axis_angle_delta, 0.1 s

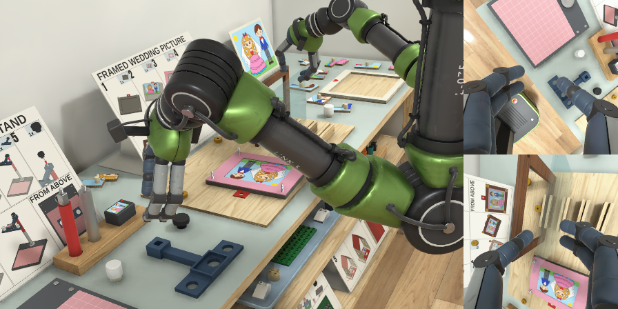R 586 -417 208, 46 -21 -86, -88 -26 -41, 34, tips 0 -18 147, 12 33 146, -12 32 147. L 442 359 271, 32 12 -94, 73 -66 17, 42, tips 0 30 146, 12 -29 147, -12 -29 147. Base. Camera -46 907 684, 48 -76 -44, -86 -50 -8

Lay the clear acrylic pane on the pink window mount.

right position: 0.0 -2.8 -1.1; rotation: 0.57 -0.46 -0.68 9.7; gripper: 3.3; thumb: 0.0 0.0 0.0; index: 0.0 0.0 0.0; middle: 0.0 -0.1 0.0
left position: 0.0 0.0 0.0; rotation: 0.15 -0.96 0.22 0.1; gripper: 4.3; thumb: 0.0 0.1 0.0; index: 0.0 -0.1 0.0; middle: 0.0 -0.1 0.0
base: 0.0 0.0 0.0
